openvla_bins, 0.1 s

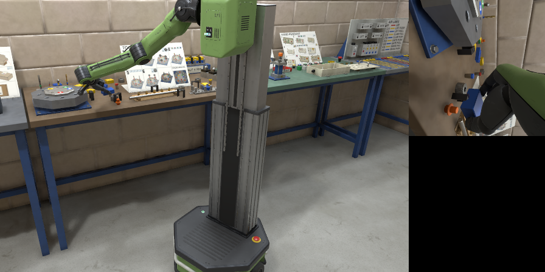R -516 -239 1760, 59 38 71, -58 -41 70, 21, tips 15 22 124, 15 71 125, 6 45 63, -10 42 56. Base. Camera 1472, 3 -91 -41

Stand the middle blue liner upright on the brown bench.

128 128 128 128 128 128 16 128 128 128 128 128 128 128 128 128 128 128 128 128 128 128
